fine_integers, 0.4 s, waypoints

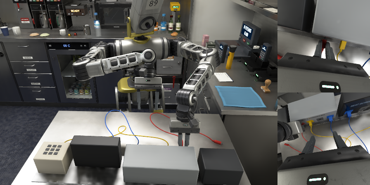R 501 -39 176, 55 -11 -83, -19 -98 -1, 60. L 628 84 49, 34 -7 -94, -20 -98 0, 12. Base. Camera 1204 -165 676, -85 11 -52, 13 99 -1
50096,-3871,17648,29386,-2909,9066,5966,62808,8367,4913,30421,-3040,5440,1244,0,0,0

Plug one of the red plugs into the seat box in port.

50116,-3848,17626,29334,-2816,9236,5966,64049,8168,4834,30484,-2994,5439,0,-13,7,0
